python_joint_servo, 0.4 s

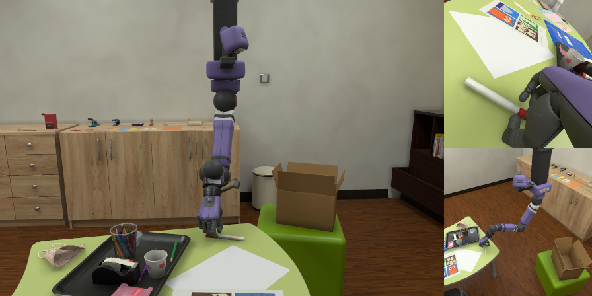R joints 12 21 96 -24 -79 32, 590 -58 666, 4 14 -99, 96 -28 0, 10, tips 18 28 104, 17 69 106, 6 36 86, -8 32 77, -18 32 68. Torso joints 42. Base. Camera 1642 -82 1187, -98 4 -20, 4 100 -1
arm.servo_j([0.217, 0.370, 1.676, -0.421, -1.374, 0.557])
arm.gripper.move(0.010)
arm.move_thumb(0.018, 0.028, 0.104)
arm.move_index(0.017, 0.069, 0.106)
arm.move_middle(0.006, 0.036, 0.086)
arm.move_ring(-0.008, 0.032, 0.077)
arm.move_little(-0.018, 0.032, 0.068)
torso.move(0.042)
base.move(0.000, 0.000, 0.000)

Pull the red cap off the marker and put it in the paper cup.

arm.servo_j([0.321, 0.387, 1.655, -0.701, -1.345, 0.749])
arm.gripper.move(0.009)
arm.move_index(0.017, 0.068, 0.106)
arm.move_ring(-0.009, 0.032, 0.077)
arm.move_little(-0.018, 0.033, 0.071)
